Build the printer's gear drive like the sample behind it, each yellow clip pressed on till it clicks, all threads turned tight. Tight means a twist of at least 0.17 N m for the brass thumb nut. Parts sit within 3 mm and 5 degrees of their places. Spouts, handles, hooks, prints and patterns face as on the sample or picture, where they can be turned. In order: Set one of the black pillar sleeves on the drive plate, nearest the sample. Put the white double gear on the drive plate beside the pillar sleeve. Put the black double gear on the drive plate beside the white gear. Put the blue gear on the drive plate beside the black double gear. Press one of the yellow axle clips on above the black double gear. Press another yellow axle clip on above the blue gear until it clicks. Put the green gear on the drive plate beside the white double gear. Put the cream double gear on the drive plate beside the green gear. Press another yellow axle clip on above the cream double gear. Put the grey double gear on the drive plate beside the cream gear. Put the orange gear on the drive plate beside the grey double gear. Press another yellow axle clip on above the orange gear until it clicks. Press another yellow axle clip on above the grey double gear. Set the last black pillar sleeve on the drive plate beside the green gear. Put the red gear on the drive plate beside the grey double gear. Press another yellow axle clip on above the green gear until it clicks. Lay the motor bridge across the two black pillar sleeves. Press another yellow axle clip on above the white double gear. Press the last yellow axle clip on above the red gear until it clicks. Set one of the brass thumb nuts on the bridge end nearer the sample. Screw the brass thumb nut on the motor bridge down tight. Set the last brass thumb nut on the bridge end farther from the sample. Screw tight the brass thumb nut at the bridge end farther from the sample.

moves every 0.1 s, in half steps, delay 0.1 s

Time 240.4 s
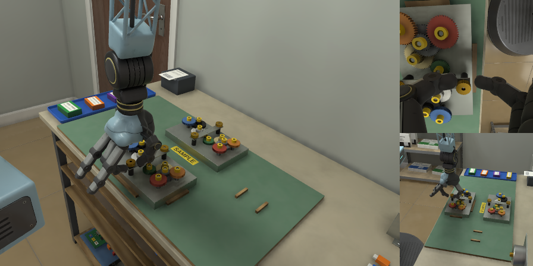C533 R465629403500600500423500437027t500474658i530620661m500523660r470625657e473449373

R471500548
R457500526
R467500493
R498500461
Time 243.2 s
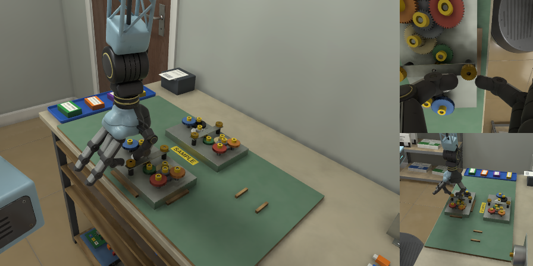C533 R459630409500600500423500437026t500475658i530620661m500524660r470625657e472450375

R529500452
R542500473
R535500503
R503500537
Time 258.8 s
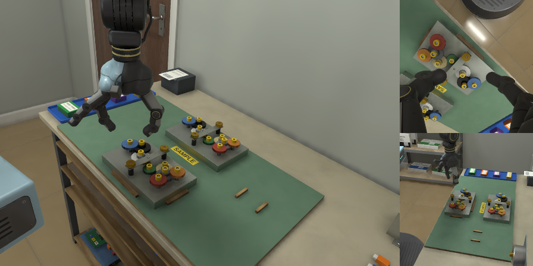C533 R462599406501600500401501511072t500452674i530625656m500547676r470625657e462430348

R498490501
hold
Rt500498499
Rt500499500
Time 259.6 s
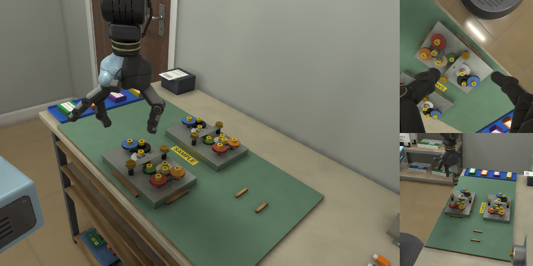C533 R462597406500600500401500511090t500442676i530625656m500555678r470625657e461429346

hold
hold
hold
hold
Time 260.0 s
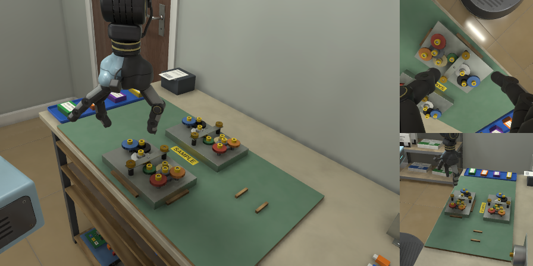C533 R462597406500600500401500511090t500442676i530625656m500555678r470625657e461429346

done
